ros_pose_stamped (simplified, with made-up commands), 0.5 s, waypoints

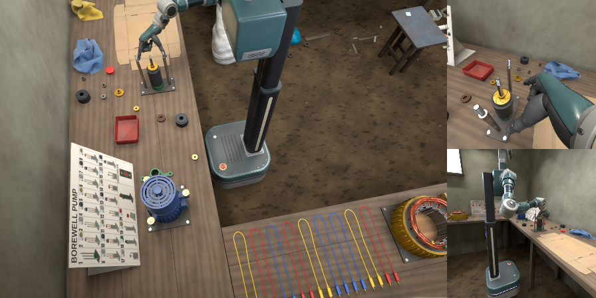R 399 -211 959, 4 50 -86, 100 -9 -1, 72, tips 15 -13 123, 15 106 124, 7 44 74, -10 40 66, -21 39 59. Base. Camera 348 811 2036, -13 -41 -90, -97 24 3
pose: {position: {x: 0.3992, y: -0.2107, z: 0.9589}, orientation: {x: -0.712, y: -0.652, z: -0.190, w: 0.178}}
gripper: {position: 0.0723}
thumb: {thumb_x: 0.0152, thumb_y: -0.0126, thumb_z: 0.1228}
index: {index_x: 0.0153, index_y: 0.1056, index_z: 0.1237}
middle: {middle_x: 0.0066, middle_y: 0.0440, middle_z: 0.0737}
ring: {ring_x: -0.0100, ring_y: 0.0402, ring_z: 0.0659}
little: {little_x: -0.0211, little_y: 0.0390, little_z: 0.0594}
base: {forward: 0.0000, left: 0.0000, turn_left: 0.000}

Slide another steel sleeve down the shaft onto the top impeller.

pose: {position: {x: 0.4135, y: -0.2148, z: 0.9528}, orientation: {x: -0.711, y: -0.653, z: -0.190, w: 0.179}}
gripper: {position: 0.0549}
thumb: {thumb_x: 0.0149, thumb_y: 0.0002, thumb_z: 0.1248}
index: {index_x: 0.0153, index_y: 0.0941, index_z: 0.1254}
middle: {middle_x: 0.0066, middle_y: 0.0432, middle_z: 0.0731}
ring: {ring_x: -0.0102, ring_y: 0.0402, ring_z: 0.0653}
little: {little_x: -0.0208, little_y: 0.0389, little_z: 0.0595}
base: {forward: 0.0000, left: 0.0001, turn_left: 0.000}
